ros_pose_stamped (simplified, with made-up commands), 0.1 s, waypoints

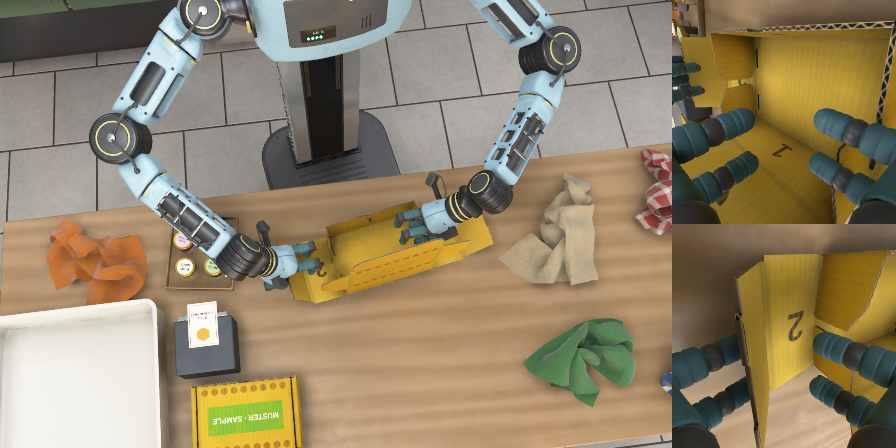R 480 -189 54, 0 48 -87, -2 87 48, 36, tips 19 -26 111, 19 26 111, -19 26 111, -19 -27 111. L 476 34 79, -3 -73 -68, -4 68 -73, 36, tips 19 26 111, 19 -26 111, -19 -26 111, -19 26 111. Base. Camera 863 -200 1411, -32 7 -94, 27 96 -2
right_pose: {position: {x: 0.4797, y: -0.1891, z: 0.0543}, orientation: {x: 0.009, y: -0.968, z: -0.250, w: 0.000}}
right_gripper: {position: 0.0364}
right_thumb: {thumb_x: 0.0186, thumb_y: -0.0265, thumb_z: 0.1107}
right_index: {index_x: 0.0186, index_y: 0.0262, index_z: 0.1107}
right_middle: {middle_x: -0.0186, middle_y: 0.0264, middle_z: 0.1107}
right_ring: {ring_x: -0.0186, ring_y: -0.0265, ring_z: 0.1108}
left_pose: {position: {x: 0.4758, y: 0.0343, z: 0.0791}, orientation: {x: 0.012, y: -0.917, z: 0.398, w: 0.024}}
left_gripper: {position: 0.0363}
left_thumb: {thumb_x: 0.0188, thumb_y: 0.0263, thumb_z: 0.1106}
left_index: {index_x: 0.0186, index_y: -0.0261, index_z: 0.1107}
left_middle: {middle_x: -0.0186, middle_y: -0.0264, middle_z: 0.1107}
left_ring: {ring_x: -0.0186, ring_y: 0.0263, ring_z: 0.1106}
base: {forward: 0.0000, left: 0.0000, turn_left: 0.000}

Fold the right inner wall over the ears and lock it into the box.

right_pose: {position: {x: 0.4792, y: -0.1416, z: 0.0842}, orientation: {x: 0.008, y: -0.953, z: -0.304, w: 0.001}}
right_gripper: {position: 0.0368}
right_thumb: {thumb_x: 0.0186, thumb_y: -0.0267, thumb_z: 0.1103}
right_index: {index_x: 0.0186, index_y: 0.0262, index_z: 0.1106}
right_middle: {middle_x: -0.0186, middle_y: 0.0265, middle_z: 0.1105}
right_ring: {ring_x: -0.0186, ring_y: -0.0269, ring_z: 0.1107}
left_pose: {position: {x: 0.4743, y: 0.0341, z: 0.0730}, orientation: {x: 0.015, y: -0.912, z: 0.408, w: 0.022}}
left_gripper: {position: 0.0389}
left_thumb: {thumb_x: 0.0189, thumb_y: 0.0309, thumb_z: 0.1129}
left_index: {index_x: 0.0186, index_y: -0.0264, index_z: 0.1108}
left_middle: {middle_x: -0.0186, middle_y: -0.0267, middle_z: 0.1108}
left_ring: {ring_x: -0.0186, ring_y: 0.0327, ring_z: 0.1119}
base: {forward: -0.0001, left: 0.0002, turn_left: 0.001}
